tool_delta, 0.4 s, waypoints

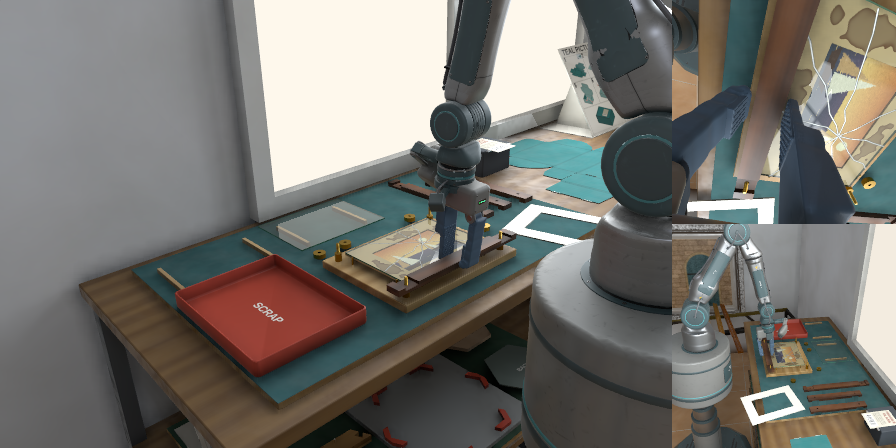R 177 495 968, -5 100 7, -63 -8 77, 36. Base. Camera 557, -2 40 91, 100 6 0

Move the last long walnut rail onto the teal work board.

R500499503
